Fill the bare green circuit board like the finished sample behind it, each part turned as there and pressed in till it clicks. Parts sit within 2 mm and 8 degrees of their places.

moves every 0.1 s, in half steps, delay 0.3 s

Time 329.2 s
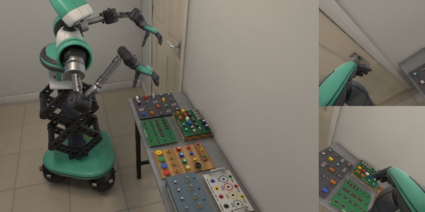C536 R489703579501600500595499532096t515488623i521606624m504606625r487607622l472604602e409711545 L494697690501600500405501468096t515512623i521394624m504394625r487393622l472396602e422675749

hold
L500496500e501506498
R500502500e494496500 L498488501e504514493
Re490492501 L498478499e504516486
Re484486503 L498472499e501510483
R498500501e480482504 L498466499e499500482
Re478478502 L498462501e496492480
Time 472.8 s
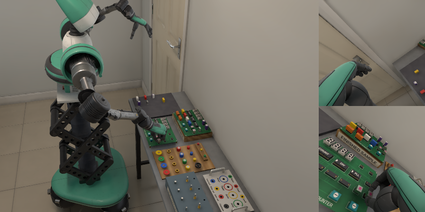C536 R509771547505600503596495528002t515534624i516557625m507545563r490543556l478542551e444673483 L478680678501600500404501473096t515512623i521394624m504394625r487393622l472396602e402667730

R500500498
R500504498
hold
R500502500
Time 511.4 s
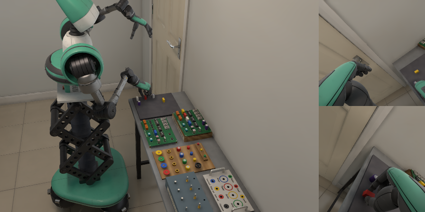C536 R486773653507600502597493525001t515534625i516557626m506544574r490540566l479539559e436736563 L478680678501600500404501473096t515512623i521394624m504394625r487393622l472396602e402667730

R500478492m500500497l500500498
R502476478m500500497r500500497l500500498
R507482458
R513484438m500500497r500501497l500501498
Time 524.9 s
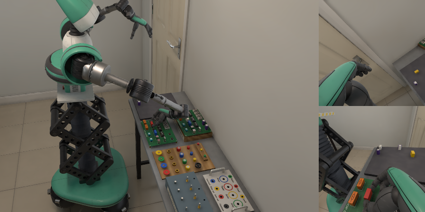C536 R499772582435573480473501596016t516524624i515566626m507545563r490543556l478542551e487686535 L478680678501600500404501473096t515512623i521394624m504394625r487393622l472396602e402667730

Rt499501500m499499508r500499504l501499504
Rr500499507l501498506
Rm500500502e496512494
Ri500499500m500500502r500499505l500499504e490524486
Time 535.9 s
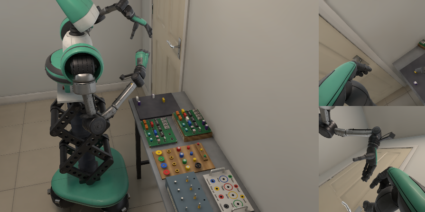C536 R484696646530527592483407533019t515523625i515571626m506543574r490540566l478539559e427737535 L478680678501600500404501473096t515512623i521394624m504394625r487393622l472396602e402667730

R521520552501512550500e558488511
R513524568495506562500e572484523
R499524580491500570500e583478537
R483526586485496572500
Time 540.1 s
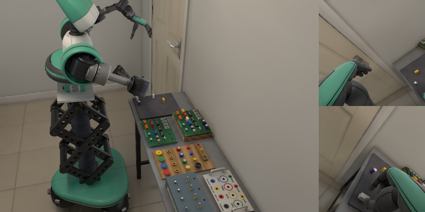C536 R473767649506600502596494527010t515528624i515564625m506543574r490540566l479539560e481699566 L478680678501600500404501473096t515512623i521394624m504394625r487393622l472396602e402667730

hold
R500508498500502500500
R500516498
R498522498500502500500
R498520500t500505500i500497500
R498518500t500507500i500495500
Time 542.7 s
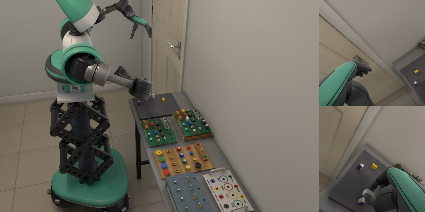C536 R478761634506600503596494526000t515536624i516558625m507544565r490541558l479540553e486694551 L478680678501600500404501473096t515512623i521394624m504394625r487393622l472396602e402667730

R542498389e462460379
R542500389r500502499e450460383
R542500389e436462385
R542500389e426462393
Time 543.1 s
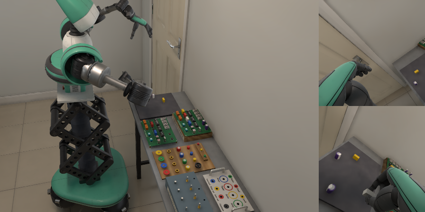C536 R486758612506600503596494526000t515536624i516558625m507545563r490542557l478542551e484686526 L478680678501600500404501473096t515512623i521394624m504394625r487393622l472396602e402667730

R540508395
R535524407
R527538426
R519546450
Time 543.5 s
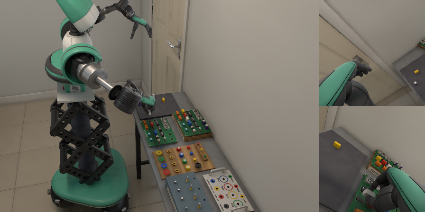C536 R495758590506600503596494526001t515536624i516558625m507545563r490543556l478542551e472678503 L478680678501600500404501473096t515512623i521394624m504394625r487393622l472396602e402667730

R510542472
R506532488
R502518496
hold
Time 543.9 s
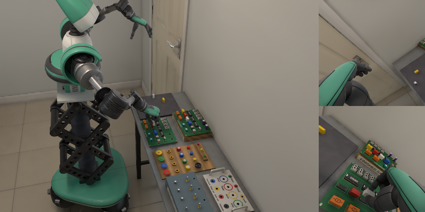C536 R500765574506600503596494526001t515536624i516558625m507545563r490543556l478542551e461676493 L478680678501600500404501473096t515512623i521394624m504394625r487393622l472396602e402667730

hold
R498500502
hold
hold
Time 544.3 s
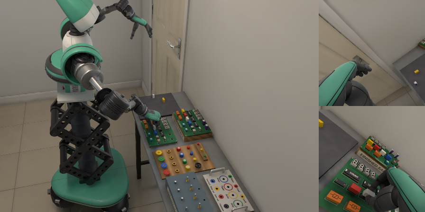C536 R501769573506600503596494526001t515536624i516558625m507545563r490543556l478542551e461677494 L478680678501600500404501473096t515512623i521394624m504394625r487393622l472396602e402667730

R498502500500500498500
R494504498502500496500
R494508498
R498508498500500498500
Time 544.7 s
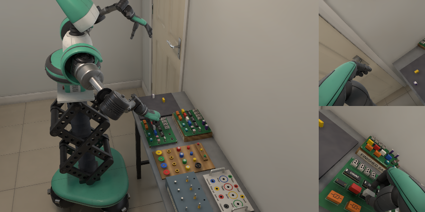C536 R501769573506600503596494526001t515536624i516558625m507545563r490543556l478542551e462677494 L478680678501600500404501473096t515512623i521394624m504394625r487393622l472396602e402667730

R500506500
R500504500
hold
hold
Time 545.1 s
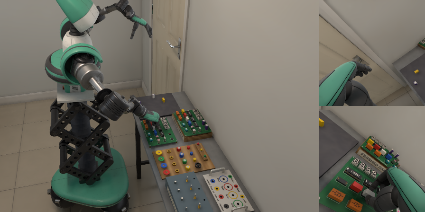C536 R500771572508600503596492526001t515536624i516558625m507545563r490543556l478542551e461678494 L478680678501600500404501473096t515512623i521394624m504394625r487393622l472396602e402667730

R498508500t502515495i502486495m500500501
R498516498t504527489i505475489r500499501l501500501
R498522498t505536481i507466481
R498526496t506536481i508465480
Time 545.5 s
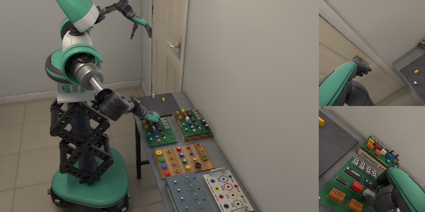C536 R500771573508600503596491526000t515536624i516558625m507545563r490543556l478542551e462678494 L478680678501600500404501473096t515512623i521394624m504394625r487393622l472396602e402667730

R498528496t505536481r500501499e512506510
R498530496m500500499l500500499
R498530496
hold
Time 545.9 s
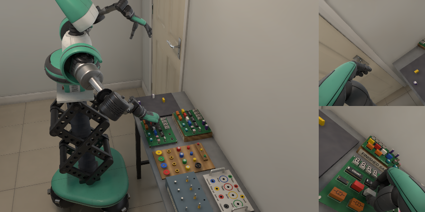C536 R500772573509600503596490526000t514538623i516558625m507545563r490542557l479542552e462679494 L477680678501600500404501473096t515512623i521394624m504394625r487393622l472396602e402667730

hold
R500514498t503519492i504481492
R502502500t500499500i500499500
R504500500i499500500
R502498502t499499500i498501500
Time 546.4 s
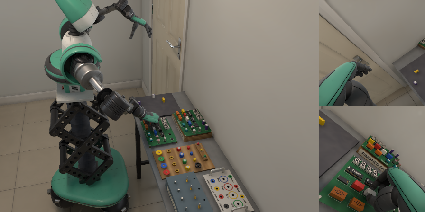C536 R500772573510599503596490526000t514539623i516558625m507545563r490543556l478542551e462679495 L477680678501600500404501473096t515512623i521394624m504394625r487393622l472396602e402667730

Rt500499500i499502500
R500494500t500499500i500503500
R502486504t500498499i499504499
R502476508t500498499i500502499
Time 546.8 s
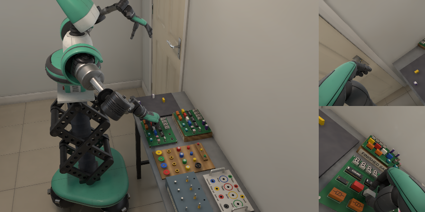C536 R500772573508600503596492526002t514535624i516560626m507545563r490543556l478542551e462678494 L478680678501600500404501473096t515512623i521394624m504394625r487393622l472396602e402667730

R506468524i499500500
R507462540t501496500i500501500m500500502r500499502l500499501
R513462566t501496501m500497504r500496504l500498505
R517468582i500502500m500500506r500499505l500499504e561502559
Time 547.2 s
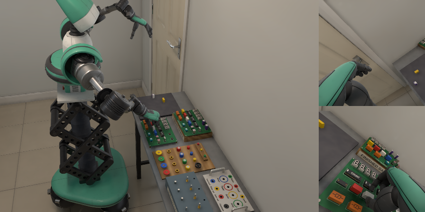C536 R501769574508600503596492526006t514533623i515563625m507545563r490543556l478542551e462678494 L478680678501600500404501473096t515512623i521394624m504394625r487393622l472396602e402667730

R521480598m500498506r500499503l501498504e573506579
R522488606m499500507r500500502l501499504e571512591
R520496608500500502500r500500504l501499504e563518597
R520498608m500501504e553518599
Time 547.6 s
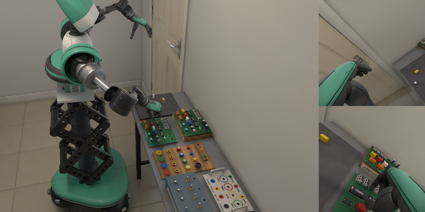C536 R503762587508600503596492526010t515529624i515565625m507544567r490541560l478540555e470678501 L478680678501600500404501473096t515512623i521394624m504394625r487393622l472396602e402667730

R522500608500498500500e543518599
R522502608r500500502l500500501e534516603
R522504608e526516602
R520506608500500500500r500499501e516518602
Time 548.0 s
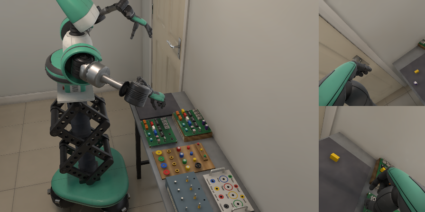C536 R508761609507600503596493526011t515529624i515566625m506543573r490541564l479539559e483681520 L478680678501600500404501473096t515512623i521394624m504394625r487393622l472396602e402667730

R518512600e509520594
R519514590e501518586
R515518570
R511516554502500500500
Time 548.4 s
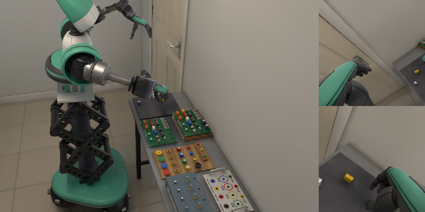C536 R512762631507600502596493527011t515529624i515566625m507544574r490540566l479539560e488684541 L478680678501600500404501473096t515512623i521394624m504394625r487393622l472396602e402667730

R506518532
R504516516
R502508506500498500500
hold
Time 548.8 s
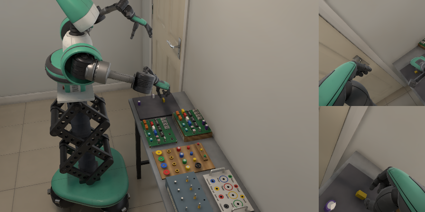C536 R515766645506600502596494526011t515529624i515566625m507544574r490540566l479539560e488688556 L478680678501600500404501473096t515512623i521394624m504394625r487393622l472396602e402667730

R500500500500500500500
R500500498
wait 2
R500508498
R498516498500502500500
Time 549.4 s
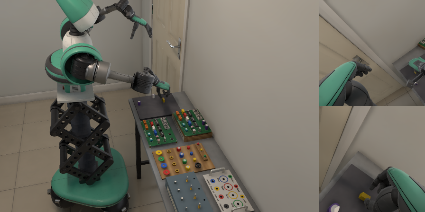C536 R515768646506600502596494527011t515529624i515566625m507544574r490540566l479539560e487689559 L478680678501600500404501473096t515512623i521394624m504394625r487393622l472396602e402667730

R498522498
R498520500t501502500i500498500
R500516500t500504500i500496500
R500512500
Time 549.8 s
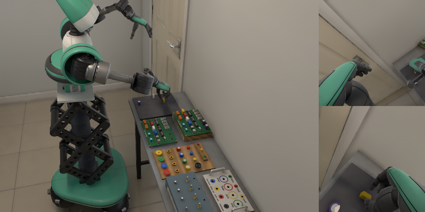C536 R515770646506600502596494526011t515529624i515566625m507544574r490540566l479539560e487690559 L478680678501600500404501473096t515512623i521394624m504394625r487393622l472396602e402667730

R500506500t500504500i500496500
Rt500503500i500496500
Rt500503500i500496500
Rt500503500i501496500
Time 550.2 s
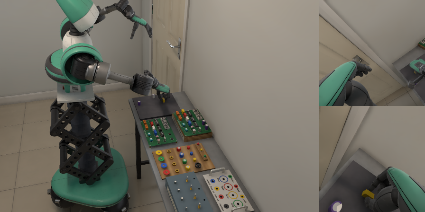C536 R515773646506600502596494526006t515532624i515562625m507544574r490540566l479539560e486692560 L478680678501600500404501473096t515512623i521394624m504394625r487393622l472396602e402667730

Rt500499500i500499500
Rt501504499i501496499l500500499
Rt501508497i501492497m500500497r500500498l500500498
R500496500t501512496i502490496r500500497l501500497
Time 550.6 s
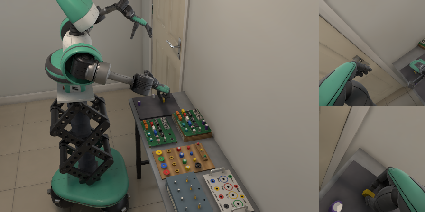C536 R515773646506600502596494526002t515534624i516559626m507544574r490540566l479539560e486692560 L478680678501600500404501473096t515512623i521394624m504394625r487393622l472396602e402667730

R500486500m500500497e506488500
R498478492i502490497m500500497r500500497l501501497e508484490
R492478480t501510497i501490497m500500497r500500497e508484476
R487480462m500500497l501500498e507486460
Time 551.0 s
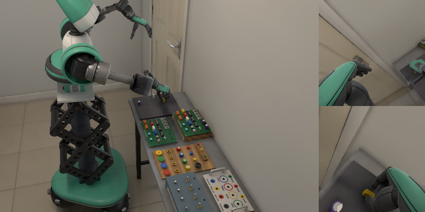C536 R515773646506600502596494526000t515535624i516558625m507544571r490540563l479539557e486692560 L478680678501600500404501473096t515512623i521394624m504394625r487393622l472396602e402667730

R481484444m500500497r500500497l500500498e507486444
R475488426e503486428
R469494410m500500497r500501497l500500498e499486416
R467494403e491488410
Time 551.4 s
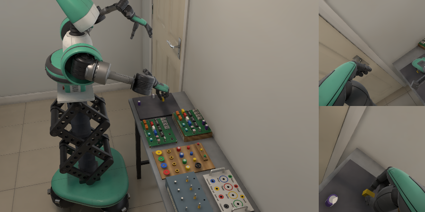C536 R513768641506600503596493526000t515535624i516558625m507544568r491540560l479539555e487689555 L478680678501600500404501473096t515512623i521394624m504394625r487393622l472396602e402667730

R466498399m500500497l500501498e485486408
R466500399m500501498r499501499e479486410
R466500399e473484410
R465502403e469486414
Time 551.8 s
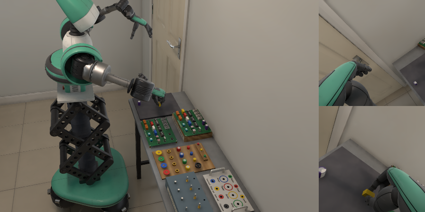C536 R507767623506600503596493526000t515535624i516558625m507544565r491541557l479539553e487687539 L478680678501600500404501473096t515512623i521394624m504394625r487393622l472396602e402667730

R467502411m500500499r500501499l500501499e465486419
R473506424e465490433
R479508438
R485510456
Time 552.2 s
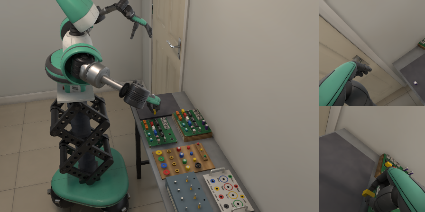C536 R500767603506600503596493526001t515535624i516558625m507545563r490541557l478541551e482683521 L478680678501600500404501473096t515512623i521394624m504394625r487393622l472396602e402667730

R490510472
R496508488
hold
hold
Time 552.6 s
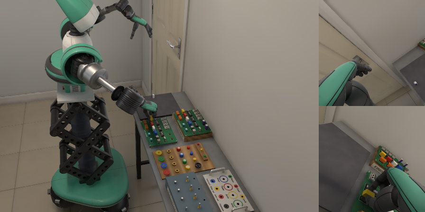C536 R496768592506600503596493526001t515535624i516558625m507545563r490542556l478542551e475682509 L478680678501600500404501473096t515512623i521394624m504394625r487393622l472396602e402667730

hold
R498502498500502498500
R496504498
R496508500
R498506500
